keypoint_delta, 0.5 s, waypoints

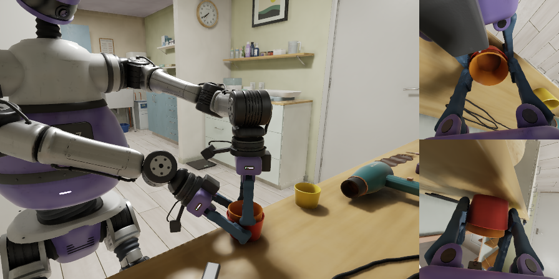R 65 308 483, 82 57 -5, 6 0 100, 75. L 75 271 482, 0 100 0, 6 0 100, 71. Camera 333, 0 25 97, 100 1 0

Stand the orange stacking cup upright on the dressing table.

R500500500500500504500500495 L500445500500499495501499504
